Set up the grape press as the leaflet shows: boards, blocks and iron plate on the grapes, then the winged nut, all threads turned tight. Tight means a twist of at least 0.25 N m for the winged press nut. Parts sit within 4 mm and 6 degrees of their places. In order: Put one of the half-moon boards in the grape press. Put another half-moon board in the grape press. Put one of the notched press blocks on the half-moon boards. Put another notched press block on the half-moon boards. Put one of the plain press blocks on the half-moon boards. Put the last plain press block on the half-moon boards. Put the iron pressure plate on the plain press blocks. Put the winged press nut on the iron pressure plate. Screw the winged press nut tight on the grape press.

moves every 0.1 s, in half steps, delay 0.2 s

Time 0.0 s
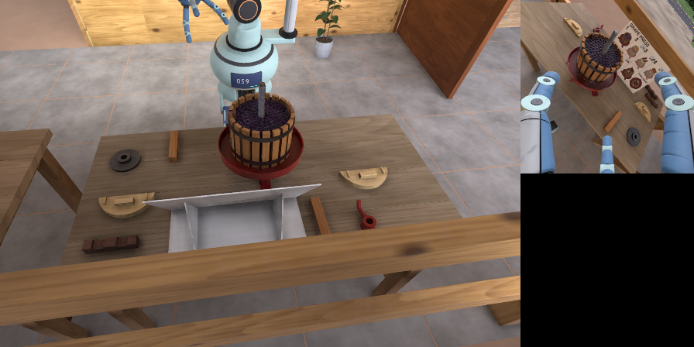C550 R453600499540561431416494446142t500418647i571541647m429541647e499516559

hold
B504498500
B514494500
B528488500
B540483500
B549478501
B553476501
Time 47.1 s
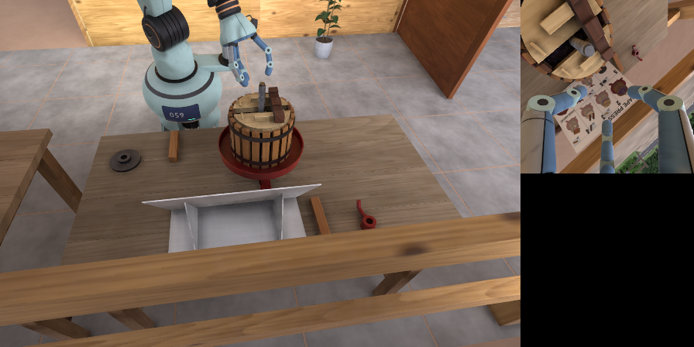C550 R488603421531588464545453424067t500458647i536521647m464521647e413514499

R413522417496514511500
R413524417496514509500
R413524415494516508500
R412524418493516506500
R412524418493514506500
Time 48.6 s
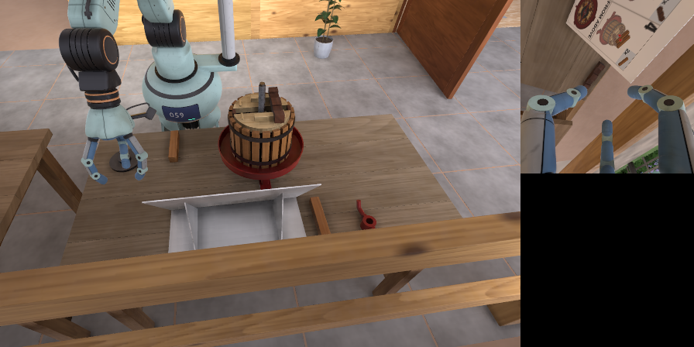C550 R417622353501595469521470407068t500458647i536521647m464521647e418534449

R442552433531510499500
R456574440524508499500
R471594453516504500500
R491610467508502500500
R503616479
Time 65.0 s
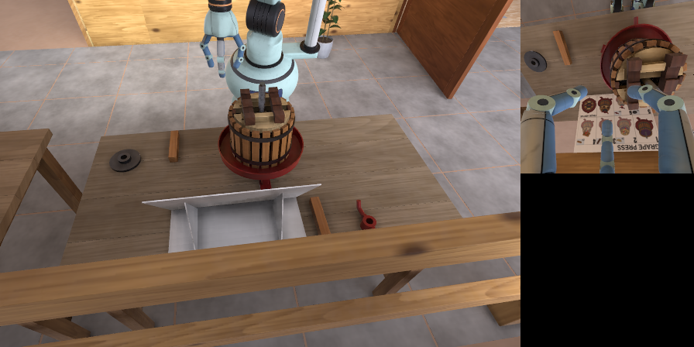C550 R465607446495599487586498448067t500458647i536521647m464521647e509515524

R379508538478528532500
R390512556477530536500
R399524568477530536500
R418554562482526531500
R437586549488520521500
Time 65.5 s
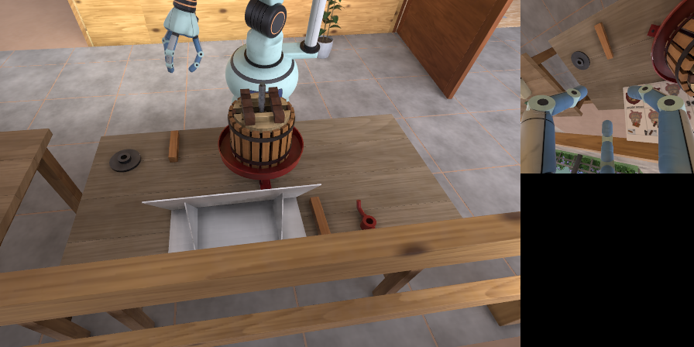C550 R432610455465590473569505428067t500458647i536521647m464521647e511515524

R462612529494512512500
R484626512497504505500
R497630505498500500500
R499630504500500498500
R500624502500500498500
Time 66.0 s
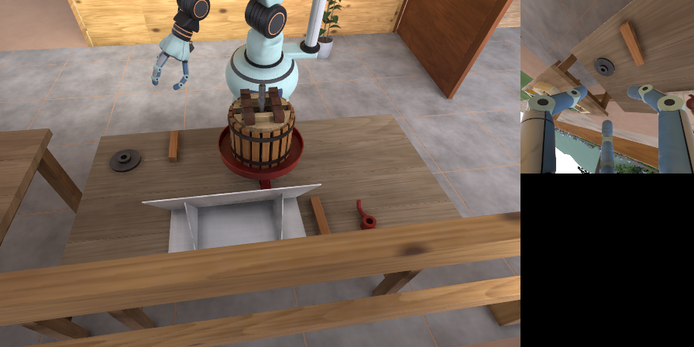C550 R420637463452583471559506420067t500458647i536521647m464521647e493519508

R502616502499498496500
R504600501
R504578499498500500500
R502552502496500501500
R502530502
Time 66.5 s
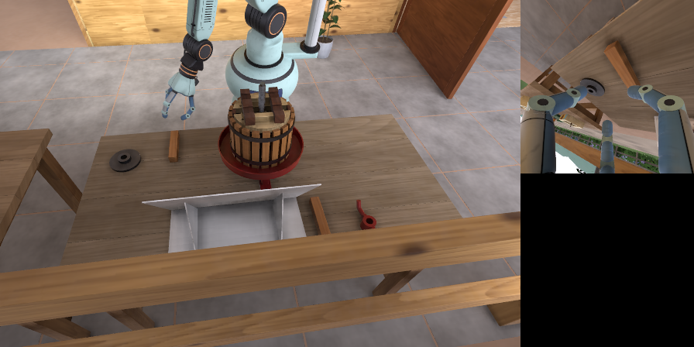C550 R420667464454584471560505420067t500458647i536521647m464521647e472534489

R502514502
R500504500
hold
hold
R495504497505500497500
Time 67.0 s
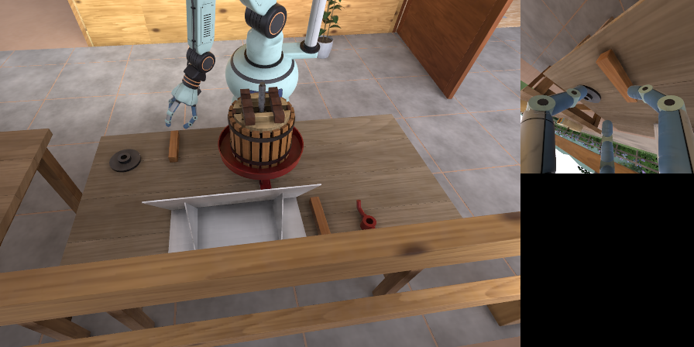C550 R420673464454583469560504420067t500458647i536521647m464521647e469537486

R490510494512500489500
R483518487524500478500
R474526483536502469500
R469530482541502464500
R470532484538502461500
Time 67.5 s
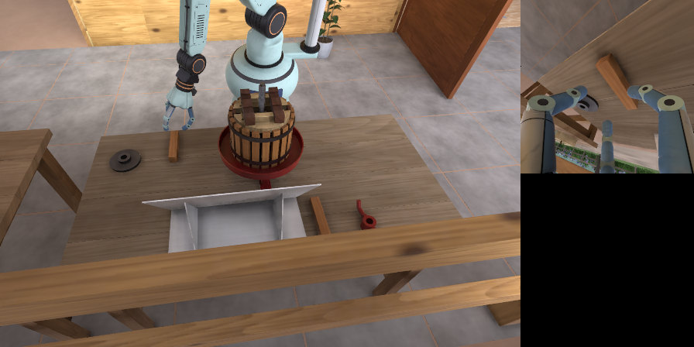C550 R417677462467593485560508420067t500458647i536521647m464521647e467539485

R473538490521502458500
R484544493503500460500t500506500i495497500m505497500
R493544495497498476500t500512500i490494500m510494500
R500542498t500513500i490494500m510494500
R502532502t500513500i490494500m510494500
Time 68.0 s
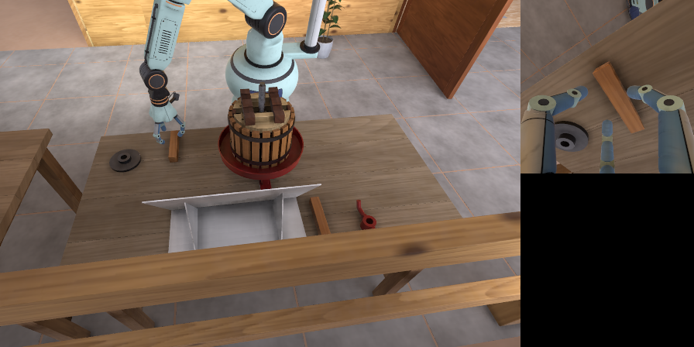C550 R412688459499600500562501422058t500464647i532519647m467519647e453552480

R502522502t500506500i501500500m509495500
R502512502t500505500m504497500
R502506500t500502500i500500499m502499500
Rt500505498i491495498m504498498
R500500500500500498500t500508497i486492496m509495496
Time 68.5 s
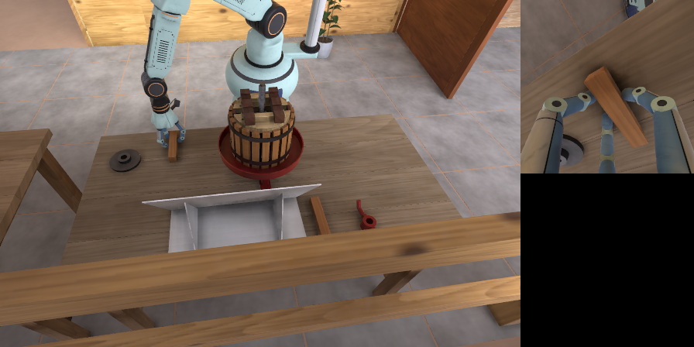C550 R413694459499600500562501422039t500476647i529517647m478513647e451556479

Rt500509497i486492496m509495496
Rt500507497i488493496m507497497
R500496500i489492497m505500499
R500484500t500504498i490492496m503502499
R498468500500502500500i491492497
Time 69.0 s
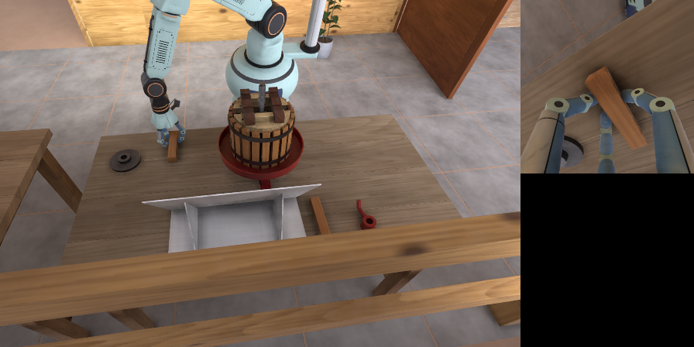C550 R413693459500600500562500422032t500479646i526516647m482508645e451556479

R500436500500508500500t500503499m503503499
R500406500500516500500
R500388500500526500500i490491496m504502500
R500380498500536500500t500504498i489490495m505502499
R500376498500540500500t500505498i488490495m506501499
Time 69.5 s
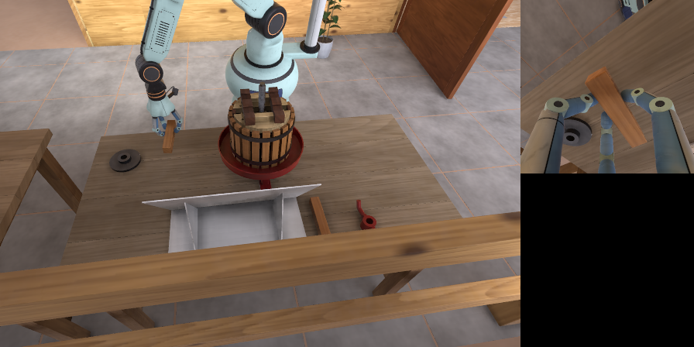C550 R412674460499600500553500415033t500479646i526516647m481509645e459543486

R504374499500540498500m505502498
R519378494500542498500i488493495m505498497
R538390487502546500500
R568412476500548500500
R596434470500546500500
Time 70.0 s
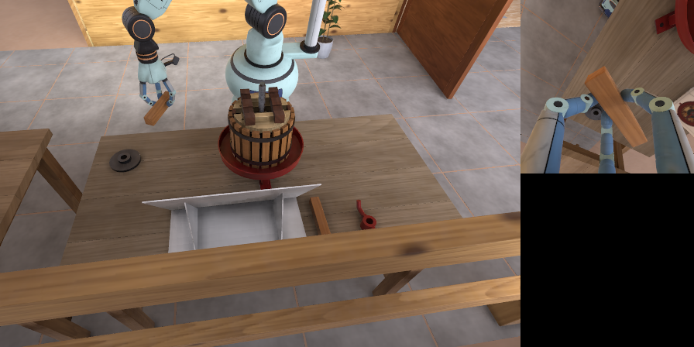C550 R417641458499600500515500401032t500479645i526516647m482508644e476527497

R612450470500544500500i489492496m505501499
R617460473498542498500
R620464477498540498500
R619464481500538498500
R620464485498536498500
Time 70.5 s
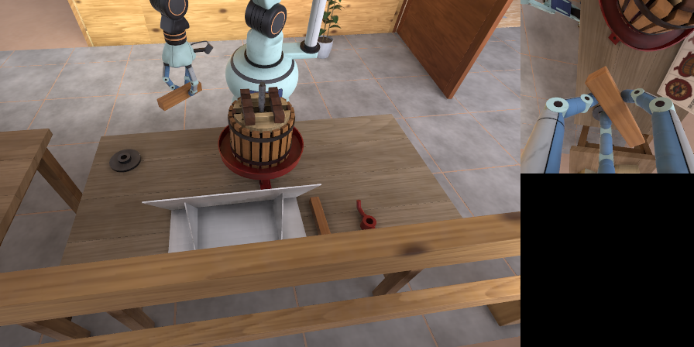C550 R446627451497600499474498403031t500479645i526516647m482508644e496519507

R623466489498536498500
R624466494498536498500i490491496m506502498
R621466501498536498500
R620468512498536498500
R621468518498536498500
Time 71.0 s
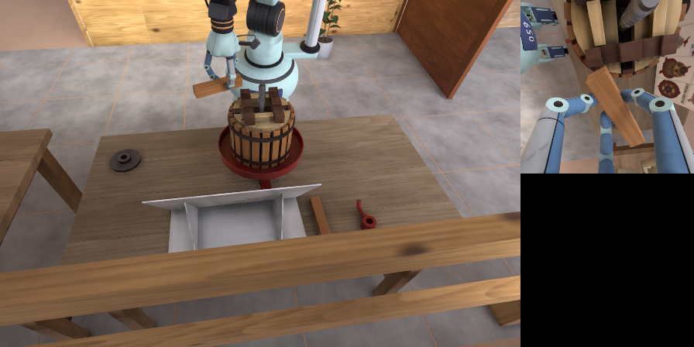C550 R479618449496600498443496418031t500479645i526516647m482508644e507515522

R613480519499534496500
R599498521499528496500
R567526514500518498500
R536546506500510498500
R513544501
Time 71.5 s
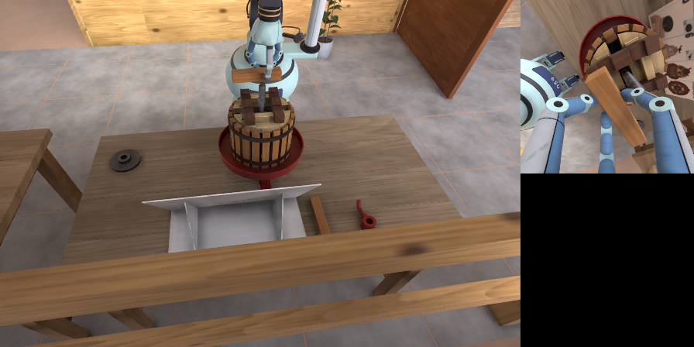C550 R505616454495600497423495437031t500479645i526515647m482509644e506514532

R502528502
R500514502
hold
hold
hold
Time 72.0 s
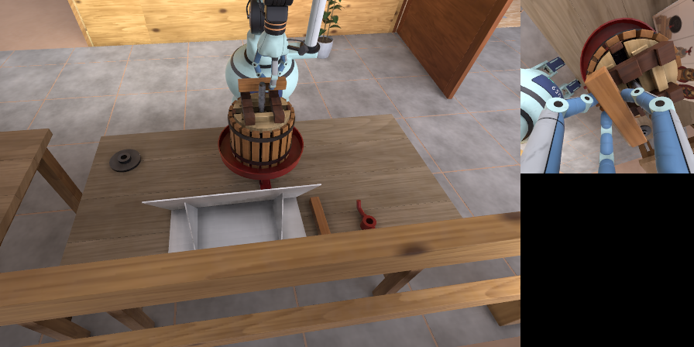C550 R507623454496600498421495438031t500479645i526515647m482509644e506514529

R494506491497500497500
R490514482495502495500
R493516487
R497516497498500500500
R500514500
R500514500
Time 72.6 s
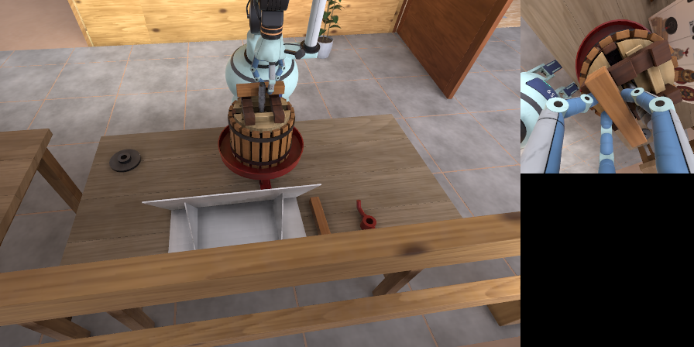C550 R506626452498600495421496439031t500479645i526515647m482509644e506514526

R500514500
R500512500
hold
R500502500
hold
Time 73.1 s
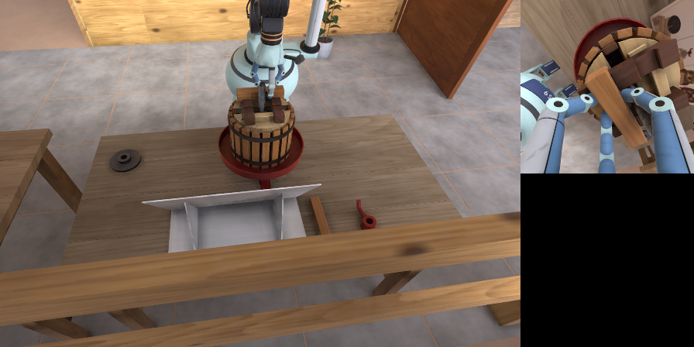C550 R506629452498600495421495439031t500479645i526515647m482509644e506515524

hold
R500500500t500504499i491494497m504502500
R500498500t500501500i497498499m501501500
Rt500499500i501500500m499501500
Rt500497500i503501500m497502500
Rt500495500i504502500m496503500
Rt500487500i507504499m489507501
Rt500488501i504502500m490507502
Rt500492501i500500499
Ri497498500
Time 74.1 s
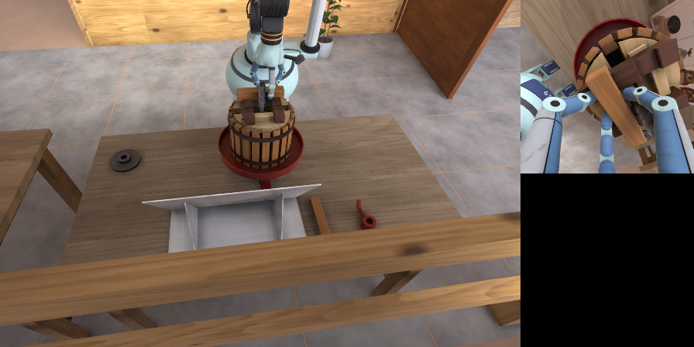C550 R506629452498600495421495439047t500470646i532519647m476513645e506515524

R500492500
R500478500
R503454505
R507432513500504500500t500499500m499501500
R518420516496508499500
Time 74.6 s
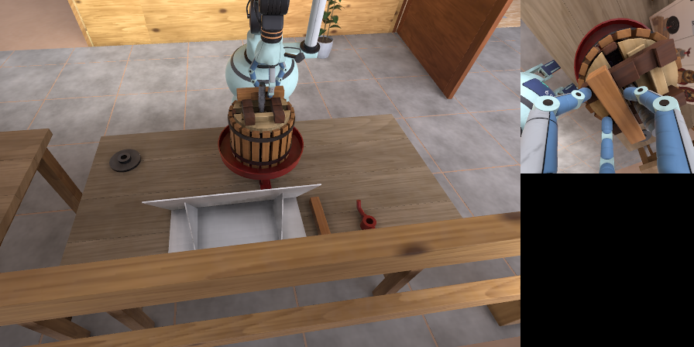C550 R506626452498600495421495439053t500465647i530517647m470517646e506514528

R535416510487514497500i501501500
R547446479476516493500t500499500m498501500
R552494433465516490500m499501500
R554524404460514485500t500498500i502501500m498501500
R554532395457512481500t500499500m499501500
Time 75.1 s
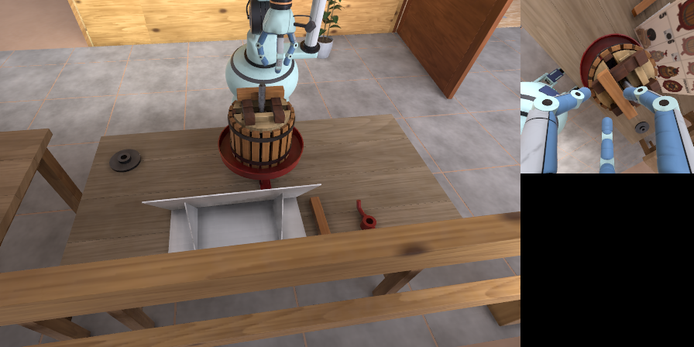C550 R514608450500598481415490449056t500464647i531518647m469518646e504514540

R552534396459512481500t500498500i502501500m498501500
R552534396463512480500
R554534395473510481500
R554534395484510483500
R554532395495512489500
